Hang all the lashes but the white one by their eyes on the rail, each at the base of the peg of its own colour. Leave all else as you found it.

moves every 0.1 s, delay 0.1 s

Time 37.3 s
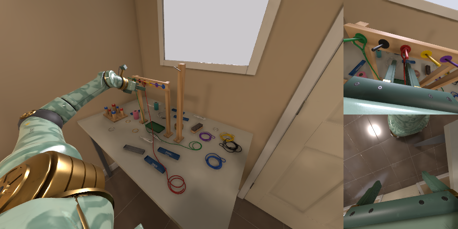C530 R588602251500600500432500573110e617547184 L453550427554543573580500441024e398546322 E548530

hold
hold
hold
hold
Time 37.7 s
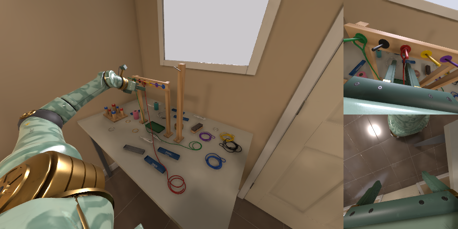C530 R588602251499600500432500573110e617547184 L453550427554543573580500441024e398546322 E548530

hold
hold
hold
hold
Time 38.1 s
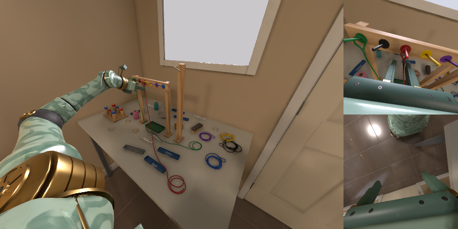C530 R588602251499600500432500573110e617547185 L453550427554543573580500441024e398546322 E548530

hold
hold
L492493487
L487490475500502502490e488511484
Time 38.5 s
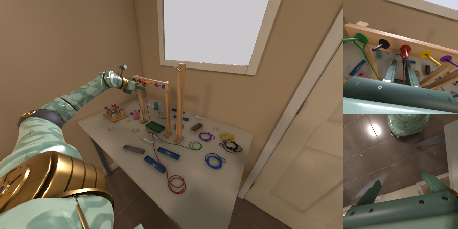C530 R588602251499600500432500573110e617547184 L453550427554543573580500441024e397547320 E548530

L500500466501509510500e489509485
L520515464501516517500e494503492
L535525466501520522500e499498499
L539529469501522523500
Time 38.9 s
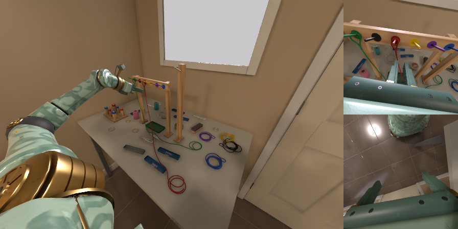C530 R588602251500600500432500573110e617547185 L455553413556551565570513430014e394549316 E548530

L540529470502523522500
L539528470503523521500
L538527471504524521500
L538526471504525520500
